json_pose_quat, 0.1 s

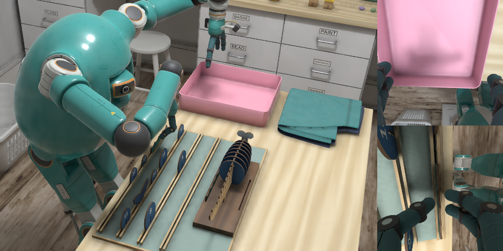R 304 -83 67, -17 -1 -99, -99 -2 17, 13, tips 0 -16 146, 12 14 146, -12 14 146. L 373 287 189, 1 0 -100, 0 -100 0, 126, tips 0 75 145, 12 -74 147, -12 -74 147. Base. Camera 830 -1384 1062, -25 78 -57, 94 33 4
{"right": {"position": [0.304, -0.083, 0.067], "rotation": [0.061, 0.712, -0.697, -0.059], "gripper": 0.013, "thumb": [0.000, -0.016, 0.146], "index": [0.012, 0.014, 0.146], "middle": [-0.012, 0.014, 0.146]}, "left": {"position": [0.373, 0.287, 0.189], "rotation": [0.001, -1.000, 0.001, -0.003], "gripper": 0.126, "thumb": [0.000, 0.075, 0.145], "index": [0.012, -0.074, 0.147], "middle": [-0.012, -0.074, 0.147]}, "base": [0.000, 0.000, 0.000]}

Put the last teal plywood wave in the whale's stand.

{"right": {"position": [0.303, -0.082, 0.065], "rotation": [0.061, 0.710, -0.699, -0.059], "gripper": 0.012}}
